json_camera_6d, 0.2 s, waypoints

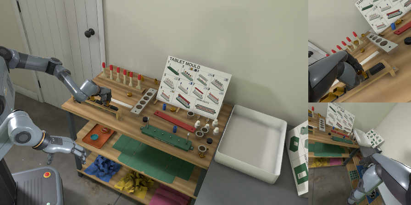R -327 207 994, -6 76 65, 95 -16 28, 96, tips 17 -13 122, 29 106 123, 6 107 125, -18 107 121. L -287 -3 1617, -2 71 70, -43 63 -65, 7, tips 16 -35 123, 24 -58 125, 6 -59 124, -14 -43 56. Base. Camera 1161, 7 -76 -65
{"right": {"position": [-0.327, 0.207, 0.994], "rotation": [-0.318, -0.633, 0.706, 0.946, -0.161, 0.281], "gripper": 0.096, "thumb": [0.017, -0.013, 0.122], "index": [0.029, 0.106, 0.123], "middle": [0.006, 0.107, 0.125], "ring": [-0.018, 0.107, 0.121]}, "left": {"position": [-0.287, -0.003, 1.617], "rotation": [0.903, 0.312, -0.294, -0.429, 0.629, -0.649], "gripper": 0.007, "thumb": [0.016, -0.035, 0.123], "index": [0.024, -0.058, 0.125], "middle": [0.006, -0.059, 0.124], "ring": [-0.014, -0.043, 0.056]}, "base": [0.000, 0.000, 0.000]}

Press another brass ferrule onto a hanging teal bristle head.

{"right": {"position": [-0.324, 0.208, 0.994], "rotation": [-0.318, -0.633, 0.706, 0.946, -0.159, 0.283], "gripper": 0.096, "thumb": [0.017, -0.013, 0.122], "index": [0.029, 0.106, 0.124], "middle": [0.006, 0.107, 0.125], "ring": [-0.018, 0.107, 0.121]}, "left": {"position": [-0.287, 0.008, 1.628], "rotation": [0.899, 0.328, -0.291, -0.437, 0.619, -0.652], "gripper": 0.000, "thumb": [0.022, -0.070, 0.105], "index": [0.022, -0.037, 0.115], "middle": [0.006, -0.041, 0.115], "ring": [-0.013, -0.043, 0.056]}, "base": [0.000, 0.000, 0.000]}
